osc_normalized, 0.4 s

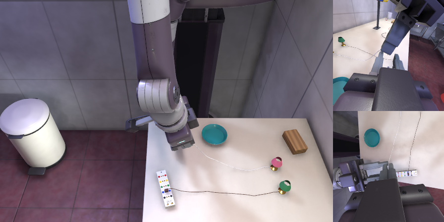R 479 -50 129, -20 26 -94, 96 26 -13, 5. L 466 -60 102, 95 25 -19, 26 -97 1, 30. Camera 879 -89 703, -65 -1 -76, -1 100 -1

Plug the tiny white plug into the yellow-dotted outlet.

[0.021, -0.018, -0.026, 0.002, -0.024, 0.001, 1.00, -0.063, -0.059, -0.055, -0.026, 0.075, 0.000, 0.11]
